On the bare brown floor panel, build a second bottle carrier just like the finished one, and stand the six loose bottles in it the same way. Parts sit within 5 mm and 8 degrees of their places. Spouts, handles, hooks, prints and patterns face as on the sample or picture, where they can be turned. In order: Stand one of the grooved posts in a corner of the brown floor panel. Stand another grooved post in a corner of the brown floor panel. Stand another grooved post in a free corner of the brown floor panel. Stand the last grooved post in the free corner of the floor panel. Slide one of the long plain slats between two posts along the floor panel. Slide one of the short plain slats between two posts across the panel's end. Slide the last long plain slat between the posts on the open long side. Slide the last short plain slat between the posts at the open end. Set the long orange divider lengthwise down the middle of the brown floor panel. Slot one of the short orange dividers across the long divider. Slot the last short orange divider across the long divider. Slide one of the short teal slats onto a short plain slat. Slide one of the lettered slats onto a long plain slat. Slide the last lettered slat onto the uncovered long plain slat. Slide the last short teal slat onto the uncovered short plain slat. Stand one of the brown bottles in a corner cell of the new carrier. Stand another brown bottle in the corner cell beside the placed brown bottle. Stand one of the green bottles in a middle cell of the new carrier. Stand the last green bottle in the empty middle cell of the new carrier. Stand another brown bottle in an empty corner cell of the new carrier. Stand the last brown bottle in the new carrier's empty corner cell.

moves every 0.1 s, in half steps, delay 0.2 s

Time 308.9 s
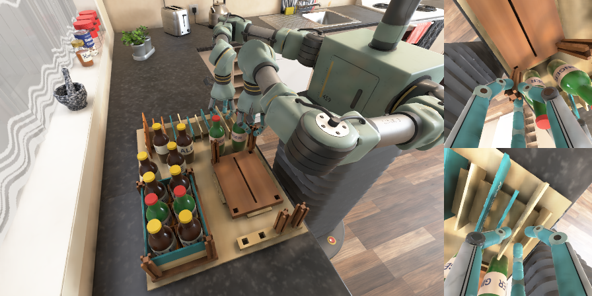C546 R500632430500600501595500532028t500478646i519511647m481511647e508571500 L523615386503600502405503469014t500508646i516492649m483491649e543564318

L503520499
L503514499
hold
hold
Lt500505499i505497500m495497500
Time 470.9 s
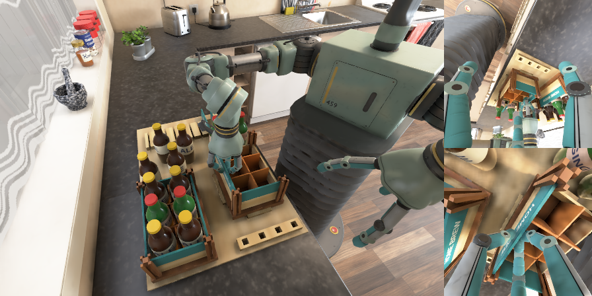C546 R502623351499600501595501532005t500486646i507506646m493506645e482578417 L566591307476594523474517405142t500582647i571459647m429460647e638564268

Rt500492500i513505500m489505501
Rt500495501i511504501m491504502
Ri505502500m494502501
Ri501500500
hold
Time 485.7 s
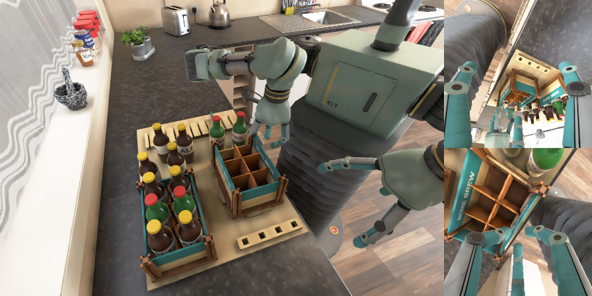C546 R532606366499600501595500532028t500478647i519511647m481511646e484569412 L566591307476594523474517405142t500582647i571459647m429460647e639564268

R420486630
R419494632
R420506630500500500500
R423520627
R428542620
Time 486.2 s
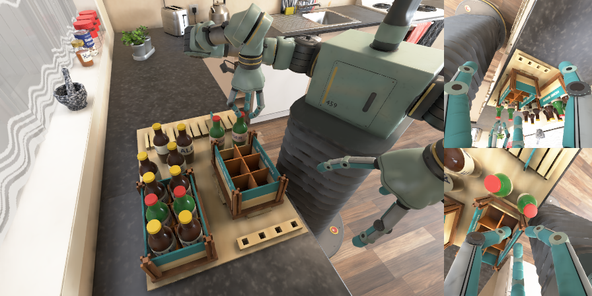C546 R516598390500600500595500532028t500478647i519511647m481511646e480564444 L565591307476594523474517405142t500582647i571459647m429460647e639564268

R433566611
R437586602
R442598595
R447606587
R453612576
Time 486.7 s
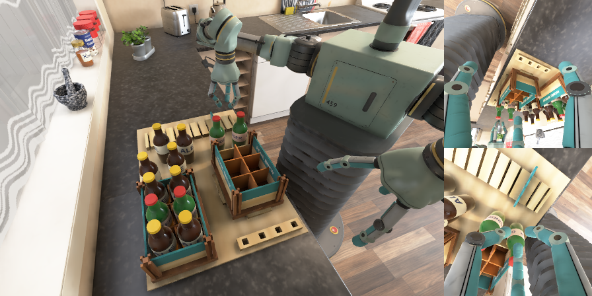C546 R501607413500600500595500532028t500478647i519511647m481511646e489570479 L565591307476594523474517405142t500582647i571459647m429460647e638564268

R466604560
R479582537
R491554518
hold
hold
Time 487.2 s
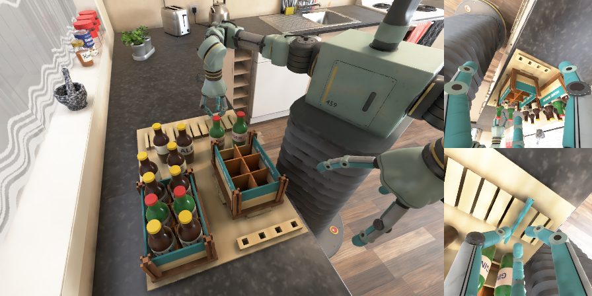C546 R492629428500600500595500532028t500478647i519511647m481511646e500576497 L565591307476594523474517405142t500582647i571459647m429460647e638564268

hold
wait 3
R504496500
R505496498
hold
hold
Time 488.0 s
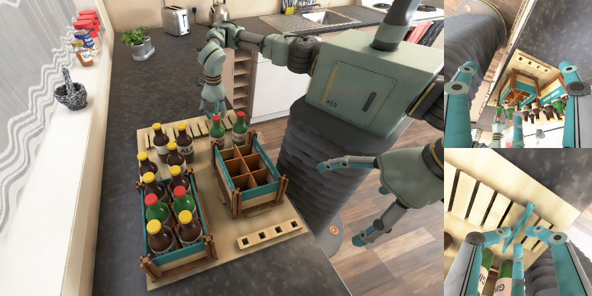C546 R491632429500600500595500532028t500478647i519511647m481511646e501577498 L565591307476594523474517405142t500582647i571459647m429460647e638564268

hold
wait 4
R503512499500502500500t500505500i495497500m504498500
R503526497
R505536498t500505500i495497500
R504534500t500505500i495497500m504498500
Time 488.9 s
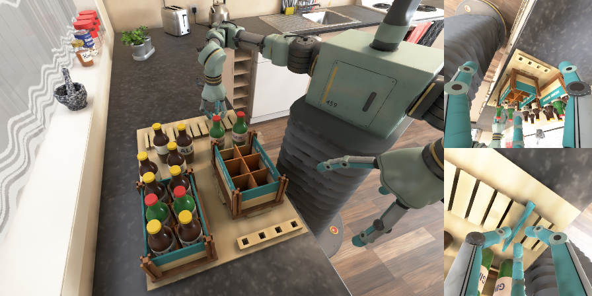C546 R491633428500600500595500532026t500479647i519511647m482510646e501577498 L565591307476594523474517405142t500582647i571459647m429460647e638564268

R504524501t500505500i495497500m504498500
Rt500505500i495497500m504498500
Rt500505500i495497500m504498500
Rt500500499i500499499m504497500
Rt500499499m504497500
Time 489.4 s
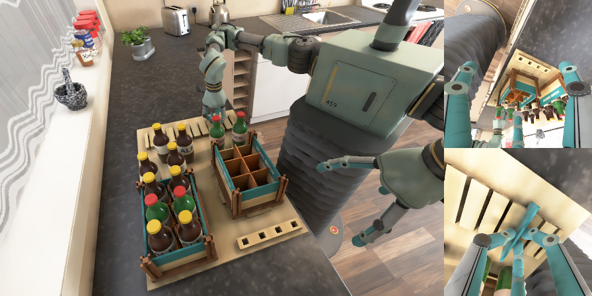C546 R492639428500600500595500532011t500487647i511507647m488507646e500578498 L565591307476594523474517405142t500582647i571459647m429460647e638564268

Rm505497500
Rm505497500
Ri499500500m502498499
Rt500512494i486492492m513491490
Rt500522487i474485481m525484478
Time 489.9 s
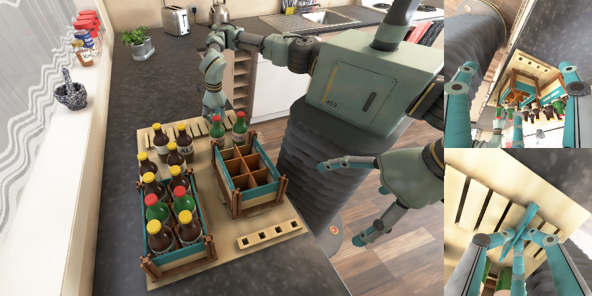C546 R492639428500600500595500532008t500485647i511506646m493505648e501578498 L565591307476594523474517405142t500582647i571459647m429460647e638564268

Rt500528481i469482471m531481469
Rt500527482i471483473m530481471
R502492501m530481471
R502482501t500526483
R503464499
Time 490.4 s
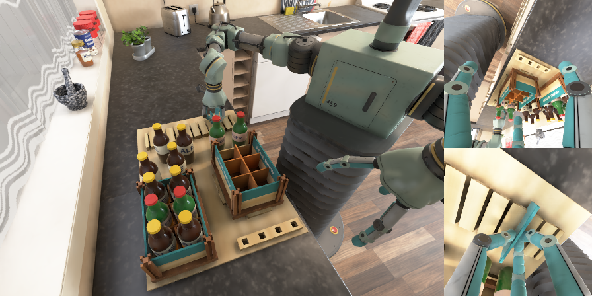C546 R492639428500600500595500531000t500488645i506504644m496504645e501578498 L565591307476594523474517405142t500582647i571459647m429460647e638564268

R503444499
R505424493500494500500
R508410486500488500500
R512402475500476500500
R518398464501466503500
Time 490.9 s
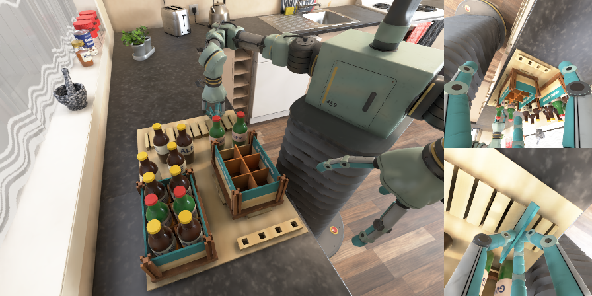C546 R492633428500600500595500531000t500488645i506504644m496504645e500577498 L565591307476594523474517405142t500582647i571459647m429460647e638564268

R522396455501456503500
R523396451501452503500
R522396449501450503500e459450424
R522398449501450503500
R524408449503450503500
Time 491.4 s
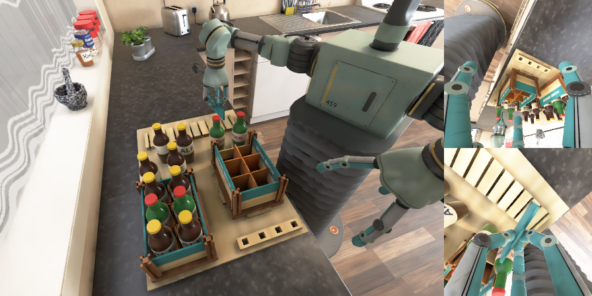C546 R494612421498600500585501553000t500488645i506504644m496504645e493573488 L565591307476594523474517405142t500582647i571459647m429460647e638564268

R524424449503450503500
R524446449501452503500
R522468449501452503500
R522486449501452503500
R521494450501450503500
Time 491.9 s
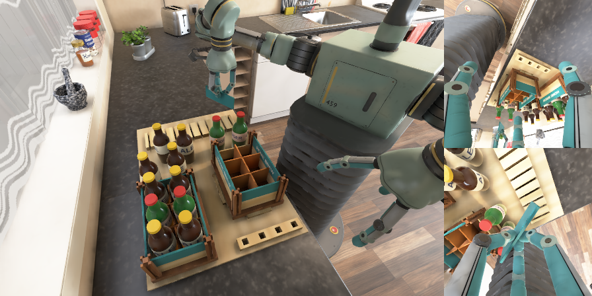C546 R498596411496600501564502577000t500488645i506504644m496504645e487562474 L565591307476594523474517405142t500582647i571459647m429460647e638564268

R521498450501450503500
R523498451501450503500
R524498449501450503500
R524498449501450503500
R522498449499450502500
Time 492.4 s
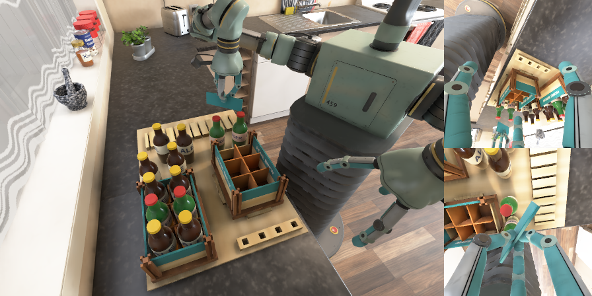C546 R502593400494600500531501595000t500488645i506504644m496504645e484558462 L565591307476594523474517405142t500582647i571459647m429460647e638564268

R521498450499452502500
R521500450499452502500
R523506451501452503500
R522522455501454503500
R520548460501458503500
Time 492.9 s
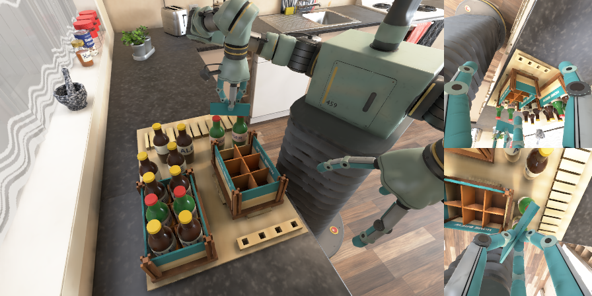C546 R506593390493600499500501600000t500488645i506504644m496504645e483556451 L565591307476594523474517405142t500582647i571459647m429460647e638564268

R513562471499468502500
R509560482499480502500
R505542493
hold
hold
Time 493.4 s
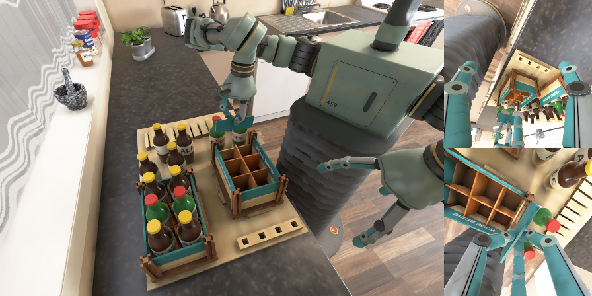C546 R510601382492600498471500596000t500488645i506504644m496504645e481559443 L566591307476594523474517405142t500582647i571459647m429460647e638564268

R502500501500500500500
hold
R502498501
hold
hold
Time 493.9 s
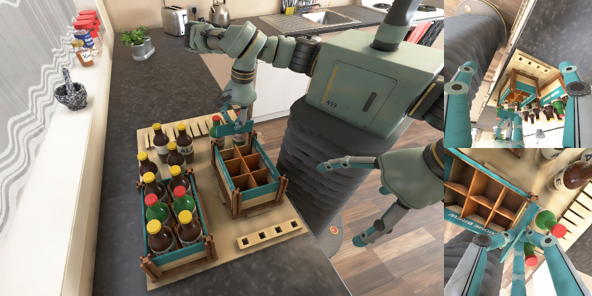C546 R510605381492600497469500595000t500488645i506504644m496504645e481561442 L566591307476594523474517405142t500582647i571459647m429460647e638564268

hold
R502498505
hold
R500498504
hold
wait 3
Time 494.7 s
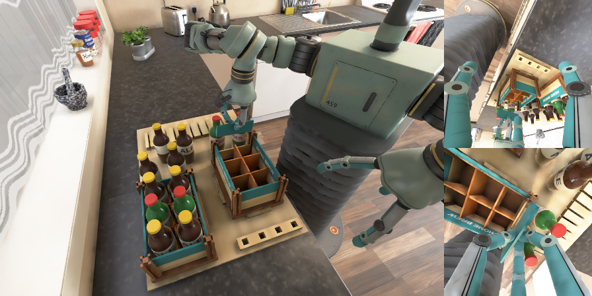C546 R510605381492600497469500595000t500488645i506504644m496504645e481561442 L566591307476594523474517405142t500582647i571459647m429460647e638564268

hold
R503500503
R502504505
R502512505
R502518505
R505520504
R505518504
R503516503498500499500
